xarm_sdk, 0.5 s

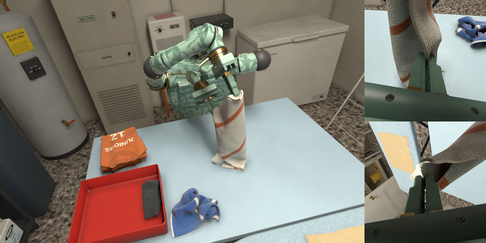R 669 6 1183, 61 21 -76, -77 -6 -63, 4. L 533 -32 1020, 86 15 -49, 3 -97 -24, 3. Base. Camera 1304 -243 1584, -80 7 -60, 18 98 -12
right.set_servo_cartesian([668.5, 5.6, 1183.4, -140.3, 6.9, -79.6])
right.set_gripper_position(31)
left.set_servo_cartesian([533.2, -32.1, 1019.6, -154.2, -56.7, -20.1])
left.set_gripper_position(26)
base.move(0.0, 0.0, 0.0)

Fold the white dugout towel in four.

right.set_servo_cartesian([667.1, -33.7, 1194.0, -141.2, 17.7, -91.9])
right.set_gripper_position(0)
left.set_servo_cartesian([495.1, -6.2, 1062.0, -141.7, -48.8, -36.9])
left.set_gripper_position(35)
base.move(-0.1, 0.1, 0.0)
